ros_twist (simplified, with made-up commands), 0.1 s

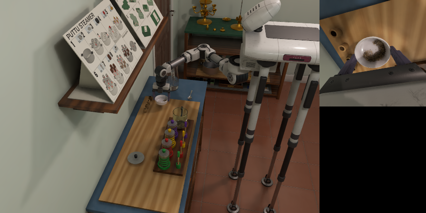R 736 -23 867, -1 1 -100, -100 -1 1, 94. Base. Camera 353 1681 2113, 18 -78 -60, -98 -21 -2

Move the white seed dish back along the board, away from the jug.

twist: {linear: {x: 0.022, y: 0.021, z: -0.041}, angular: {x: 0.00, y: 0.00, z: 0.00}}
gripper: {position: 0.084}
cmd_vel: {linear: {x: 0.000, y: 0.000}, angular: {z: 0.00}}
